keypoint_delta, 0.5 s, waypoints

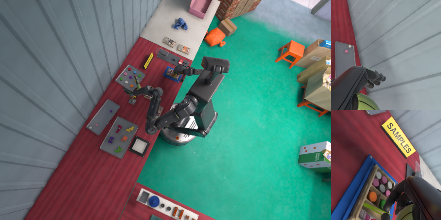R 359 1734 1011, 10 97 23, -87 -3 49, 0, tips 17 36 106, 19 53 108, 6 45 64, -10 42 57, -22 41 52. L -69 1337 666, -59 18 79, 68 -42 60, 96, tips 15 12 123, 21 -106 124, 4 -106 125, -13 -107 122, -28 -104 102. Base. Camera 1761, 13 93 33, 99 -14 0

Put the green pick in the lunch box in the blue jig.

R499508501503500499495500503i500500500m500500501r500500500l500500501 L500500500501500501501500501 B500500500
